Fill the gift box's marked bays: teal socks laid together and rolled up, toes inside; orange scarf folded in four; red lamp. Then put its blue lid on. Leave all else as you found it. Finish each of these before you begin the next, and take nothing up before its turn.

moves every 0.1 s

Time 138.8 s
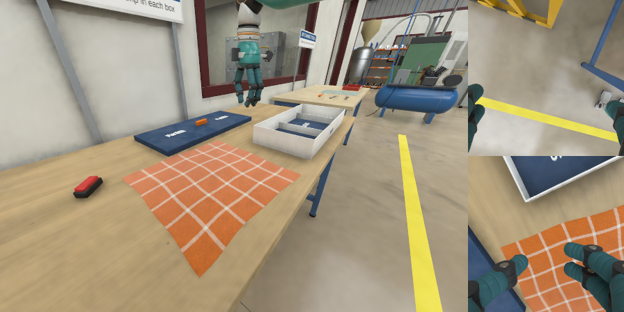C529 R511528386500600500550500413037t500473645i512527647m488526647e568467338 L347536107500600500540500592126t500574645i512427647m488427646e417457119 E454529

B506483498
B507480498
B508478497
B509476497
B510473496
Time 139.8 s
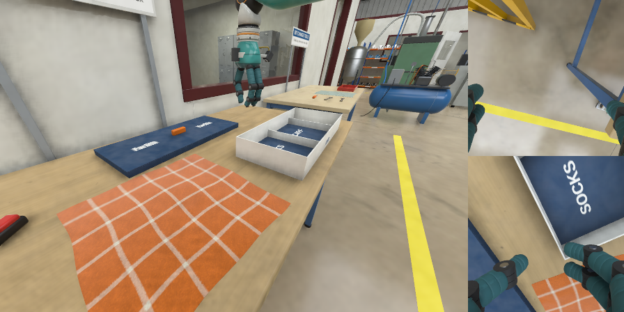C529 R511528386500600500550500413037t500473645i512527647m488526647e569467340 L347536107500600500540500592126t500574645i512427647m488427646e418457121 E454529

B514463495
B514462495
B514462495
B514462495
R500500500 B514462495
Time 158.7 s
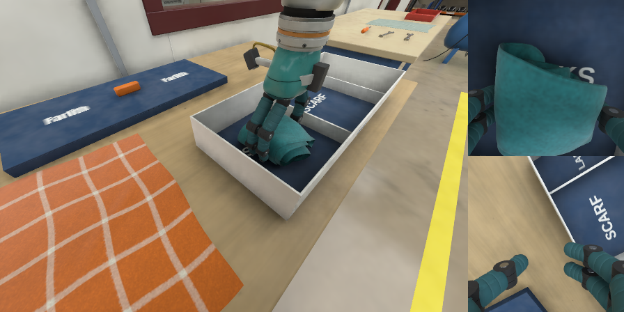C547 R543522383500600500531500405037t500473645i512527647m488526647e589460324 L522556311500600500571500571092t500555645i512446647m488446646e470485258 E466547

L500499500
L500497500
L500495500
L499493500
L499490500
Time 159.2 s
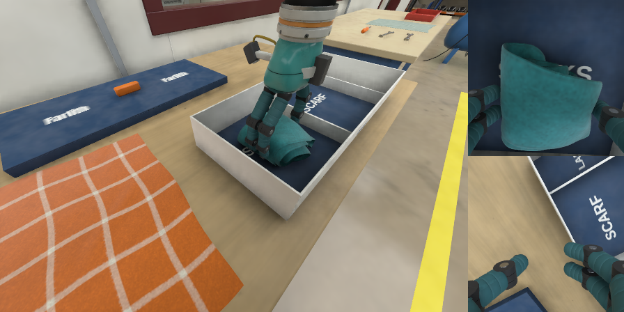C547 R543522383500600500531500405037t500473645i512527647m488526647e589460324 L522553311500600500571500571092t500555645i512446647m488446646e470484259 E466547

L500489500
L500489500e499498500
L500484500
L500477500
L500470500
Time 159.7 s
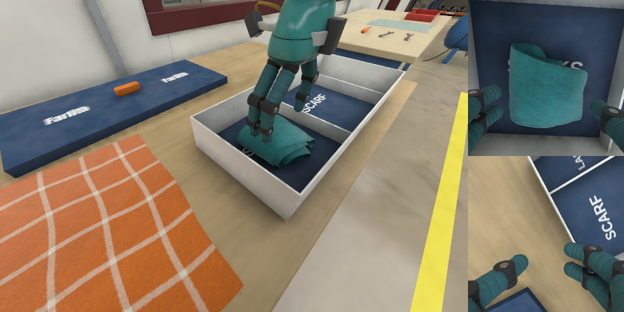C547 R543522383500600500531500405037t500473645i512527647m488526647e589460324 L522544311500600500571500571092t500555645i512446647m488446646e468480259 E466547

L500465500
L495464498500499500500
L486467496500496500500
R496500496 L472477493499491500500
R490501489500499500500 L459489490499486500500
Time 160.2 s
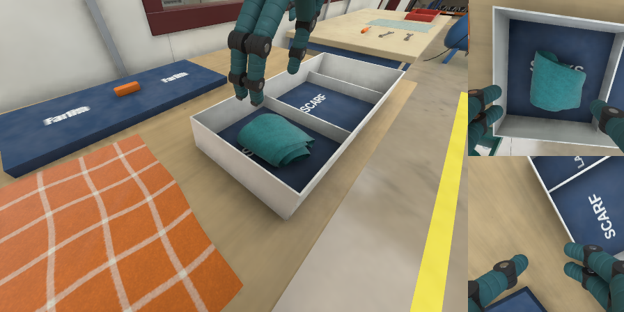C547 R542522382500600500531500405037t500473645i512527647m488526647e589460324 L513527308500600500563500577092t500555645i512446647m488446646e459472260 E466547

R483502479500498500500 L451497488500483500500
R476503470500498500500 L449498487500482500500
R471503464500497500500 L449498487499482500500e454507485
R469504461499497500500 L450499487499483500500
R467504459499497500500 L449499486499483500500
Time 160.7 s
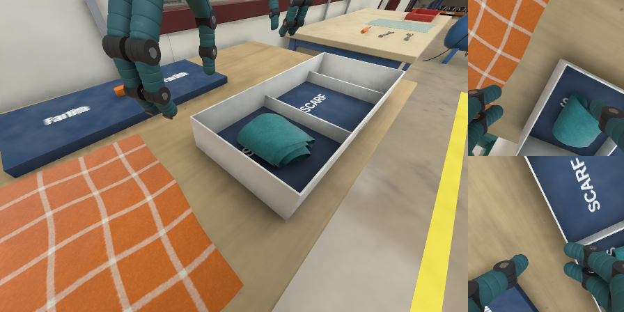C547 R527524363500600500536500407037t500473645i512527647m488526647e590460323 L485526301500600501534499594092t500555645i512446647m488446646e431475253 E466547

R467504459499497500500 L450499485499482500500
R467504460500497500500e487500504 L451499483499482500500
R467503461500497500500e483500505 L452499482499483500500
R467502460499496500500e480502506 L452500480500482501500
R467503459499496500500 L453501479500482501500
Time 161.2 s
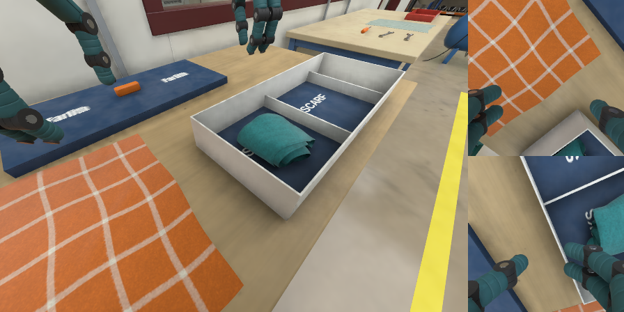C547 R508525341500600500542500409037t500473645i512527647m488526647e583460326 L458526290500600501499499600092t500555645i512446647m488446646e410476238 E466547

R467502460499497500500 L454500479499482500500
R467501460500497500500 L455500477499482500500
R467502460500497500500 L455502476499483500500
R467502460499497500500 L455502476500483500500
R469502462499497500500e465502501 L456501476500483500500
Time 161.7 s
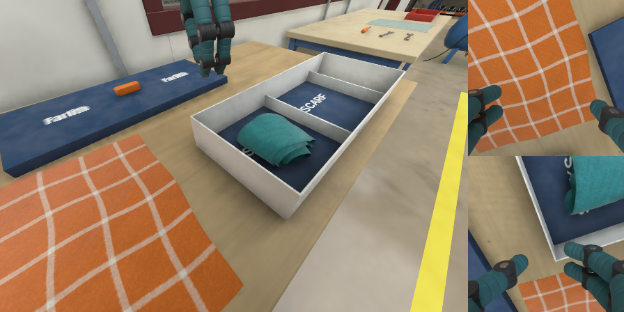C547 R490526318500600500547500412037t500473645i512527647m488526647e566464328 L433526277500600500466500594092t500555645i512446647m488446646e394476217 E466547

R471501465500497500500 L460501478500484500500
R477501472500497500500 L469501483499487500500
R485501481 L479501489499491500500
R492500490 L488500494
R497500496 L496500497500499501500
